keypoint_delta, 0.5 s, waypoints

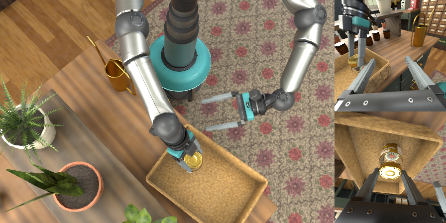R 90 884 117, 37 89 -26, 54 1 84, 58. L 136 852 255, -94 31 -12, -12 1 99, 80. Camera 985, 1 95 30, 100 -1 0

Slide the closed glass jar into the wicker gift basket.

R500501500489500483511500517 L500500500
